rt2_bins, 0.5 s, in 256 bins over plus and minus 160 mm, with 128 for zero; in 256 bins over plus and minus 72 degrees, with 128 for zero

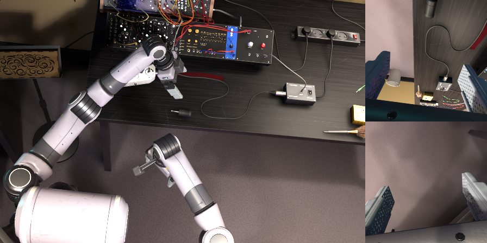R 401 45 961, 0 0 -100, 0 100 0, 94. L 651 235 986, 30 -37 -88, 76 64 0, 94. Camera 16 -229 2347, 36 23 -90, 73 -67 12

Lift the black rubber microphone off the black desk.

0 128 128 106 128 128 128 0 128 128 107 128 128 128 0
